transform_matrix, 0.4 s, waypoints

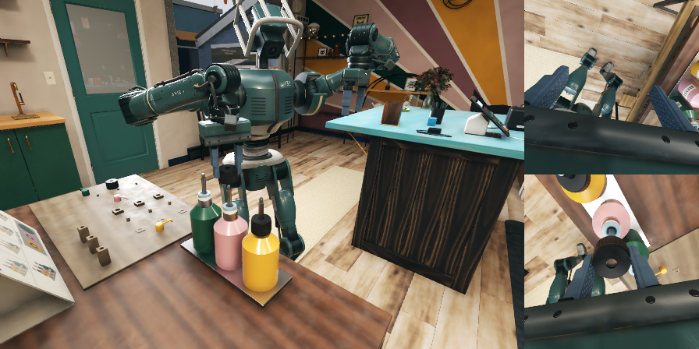R 473 -299 1079, -1 1 -100, 8 -100 -1, 45. L 401 142 1194, 0 0 -100, 47 -88 0, 110. Base. Camera 1031 -466 1307, -84 39 -38, 42 91 2
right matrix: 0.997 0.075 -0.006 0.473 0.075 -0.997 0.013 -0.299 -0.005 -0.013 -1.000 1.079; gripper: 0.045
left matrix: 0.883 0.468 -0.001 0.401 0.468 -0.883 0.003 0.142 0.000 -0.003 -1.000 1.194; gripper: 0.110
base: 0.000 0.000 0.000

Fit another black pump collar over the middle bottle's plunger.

right matrix: 0.997 0.075 -0.004 0.479 0.075 -0.997 0.012 -0.299 -0.003 -0.012 -1.000 1.070; gripper: 0.036
left matrix: 0.884 0.468 -0.001 0.401 0.468 -0.884 0.002 0.142 0.000 -0.003 -1.000 1.194
